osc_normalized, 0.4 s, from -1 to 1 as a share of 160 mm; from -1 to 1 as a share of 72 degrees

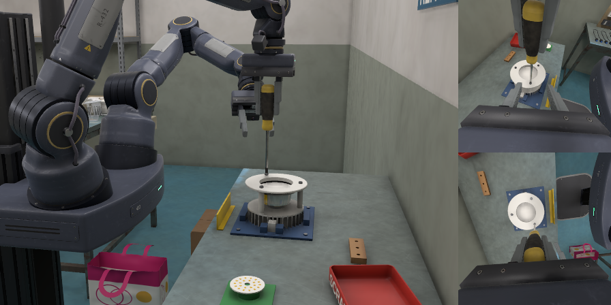R 432 68 245, 0 -2 -100, -100 5 0, 29. L 404 130 183, 22 -79 -57, -96 -27 0, 52. Base. Camera 543 -1013 415, -17 95 -24, 98 18 0

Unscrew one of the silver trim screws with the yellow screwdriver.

[0.000, 0.005, 0.001, -0.004, 0.001, 0.714, 1.00, 0.000, 0.000, 0.000, 0.000, 0.000, 0.000, 0.05, 0.000, 0.000, 0.000]
